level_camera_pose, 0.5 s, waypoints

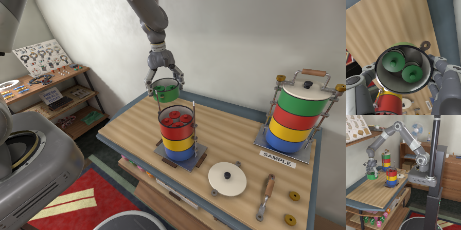R -78 374 688, 0 100 1, 90 -1 44, 123, tips 0 -74 176, 30 66 179, 0 73 178, -30 66 179. Base. Camera 582, -7 62 78, 99 11 0
R480593422500600501590499544123t500500500i500500500m500500500r500500500 B500500500

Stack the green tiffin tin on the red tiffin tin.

R478554394500600500556500583108t500521502i500490500m500482501r500491500
